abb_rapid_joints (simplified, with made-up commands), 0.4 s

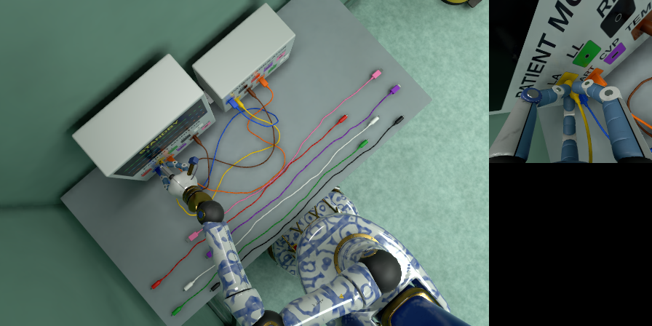R joints -77 72 -73 102 126 28 116, 673 264 122, 81 10 -57, -57 -8 -82, 6, tips 0 -8 144, 12 4 145, -13 5 145. Torso joints 562. Base. Camera 453 125 1274, 6 -5 -100, -66 -75 0
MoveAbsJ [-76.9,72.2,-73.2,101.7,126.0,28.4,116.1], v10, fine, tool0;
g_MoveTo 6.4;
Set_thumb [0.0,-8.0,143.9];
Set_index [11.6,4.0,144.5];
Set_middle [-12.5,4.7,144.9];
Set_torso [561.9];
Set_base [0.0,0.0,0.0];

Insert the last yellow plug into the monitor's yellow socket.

MoveAbsJ [-76.8,72.3,-73.2,101.6,126.2,28.4,116.1], v10, fine, tool0;
g_MoveTo 11.6;
Set_thumb [0.0,-11.4,143.8];
Set_index [13.7,5.5,144.8];
Set_middle [-15.0,6.2,145.2];
Set_base [-0.1,0.0,0.0];
